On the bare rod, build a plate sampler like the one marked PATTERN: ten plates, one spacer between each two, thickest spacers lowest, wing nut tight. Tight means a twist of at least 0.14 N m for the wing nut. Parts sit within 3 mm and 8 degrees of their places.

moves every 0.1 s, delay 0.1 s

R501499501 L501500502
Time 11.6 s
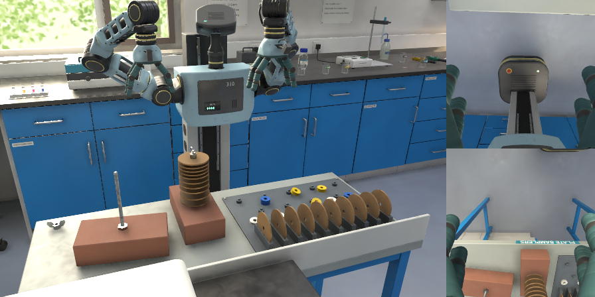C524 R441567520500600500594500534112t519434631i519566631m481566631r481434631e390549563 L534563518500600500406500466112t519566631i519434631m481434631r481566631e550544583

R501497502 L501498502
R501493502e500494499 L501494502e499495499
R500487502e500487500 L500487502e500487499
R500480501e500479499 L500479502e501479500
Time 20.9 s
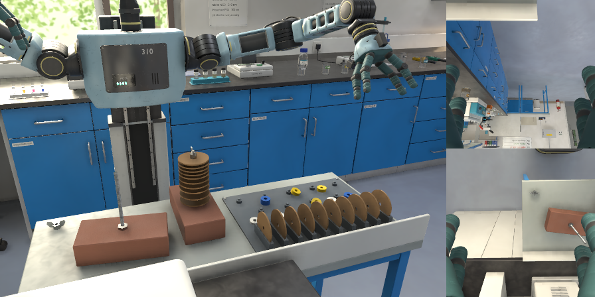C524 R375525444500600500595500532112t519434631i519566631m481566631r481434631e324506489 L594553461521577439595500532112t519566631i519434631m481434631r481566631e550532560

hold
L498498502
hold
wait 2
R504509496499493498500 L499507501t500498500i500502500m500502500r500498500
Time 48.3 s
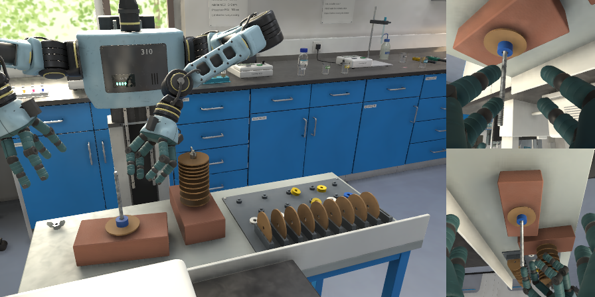C524 R407579413538593505485500599112t519434631i519566631m481566631r481434631e333527465 L457592430473578444590500456037t519526631i519474631m481474631r481526631e526523509

L569462516500479500500e531489546
L572468516500480500500e529496547
L574475517500481500500e528503548
L576481518500483500500e526509548
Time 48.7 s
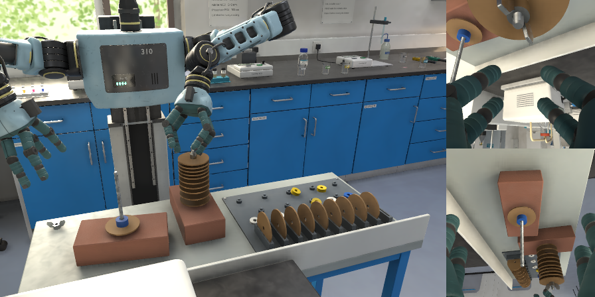C524 R407580413538593505485500599112t519434631i519566631m481566631r481434631e333527465 L480578436487577438598500479037t519526631i519474631m481474631r481526631e537518526

L578489518500484499500e524515547
L578496518500486499500e520520544
L578503517500487499500e518526542
L578508517500488500500e515532539
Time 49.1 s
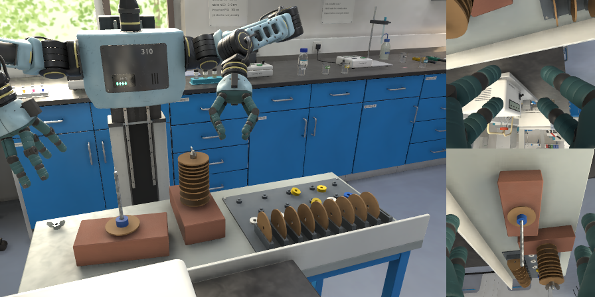C524 R407579413537593505485500599112t519434631i519566631m481566631r481434631e333527465 L507573442499577436600500498037t519526631i519474631m481474631r481526631e546523543

L578515518501488500500
L577520518501489500500
L576525517500490499500
L574529517500490499500
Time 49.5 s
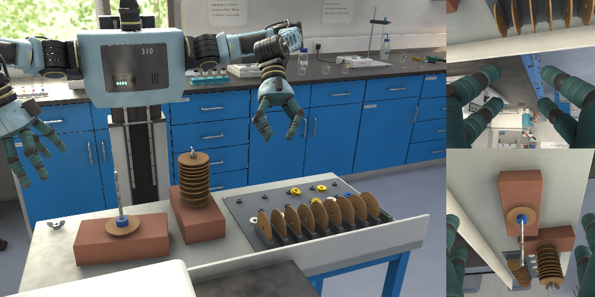C524 R408579413537593505485500599112t519434631i519566631m481566631r481434631e333527465 L534577448507577437599501512037t519526631i519474631m481474631r481526631e550534557

L573533517500491499500
L571535517500491499500
L570538517500492499500
L568541516500492499500
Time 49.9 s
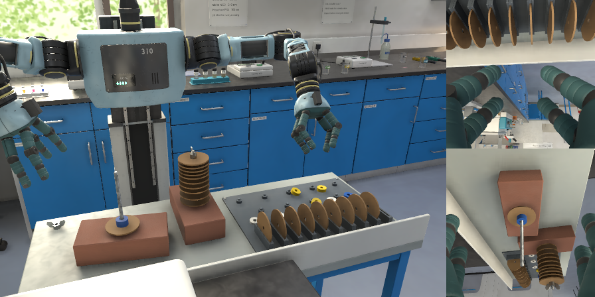C524 R408579413537593505485500599112t519434631i519566631m481566631r481434631e333527465 L563590455514577438597501523037t519526631i519474631m481474631r481526631e551542566

L563545512500493499500
L555547508500494499500
L539544500
L523537495500497499500
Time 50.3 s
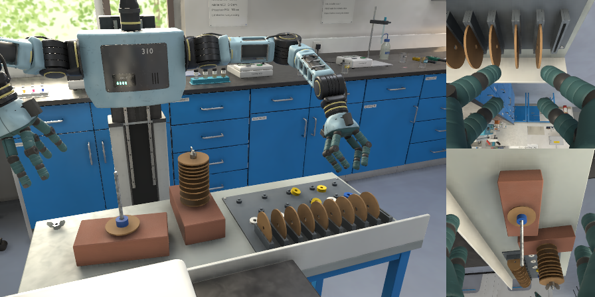C524 R408579413537593505485500599112t519434631i519566631m481566631r481434631e333527465 L582603458518577439596501529037t519526631i519474631m481474631r481526631e551543564

L510524494
hold
hold
hold
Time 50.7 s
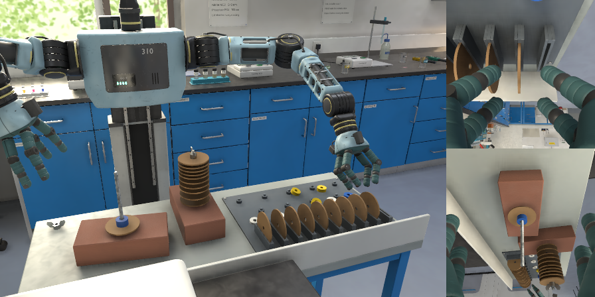C524 R408579413537593505485500599112t519434631i519566631m481566631r481434631e333527465 L588614456520577439595500532037t519526631i519474631m481474631r481526631e551544557

hold
hold
hold
L498499500
L497499500
